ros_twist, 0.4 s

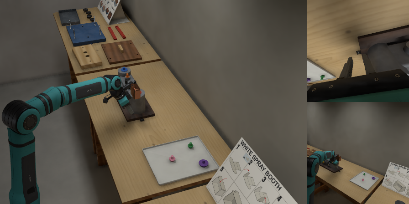R 722 285 912, 43 -4 -90, 10 100 0, 30. Camera 108 -1276 2167, 35 73 -58, 90 -44 0

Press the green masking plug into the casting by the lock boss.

twist: {linear: {x: 0.092, y: -0.203, z: -0.007}, angular: {x: 0.07, y: 0.61, z: 0.01}}
gripper: {position: 0.030}
